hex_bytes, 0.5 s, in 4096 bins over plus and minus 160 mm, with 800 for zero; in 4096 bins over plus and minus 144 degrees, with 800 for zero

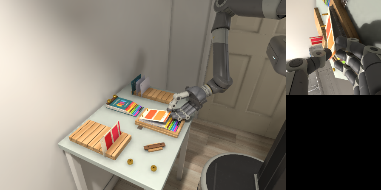R 138 533 711, -87 38 -31, 41 91 -1, 9, tips 0 -16 176, 30 13 178, 0 17 178, -30 13 178. Base. Camera 599, 0 53 85, 100 1 0

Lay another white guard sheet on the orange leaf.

7337FD6B28057F77E8F398008008008008008008007ED801800800800800800800
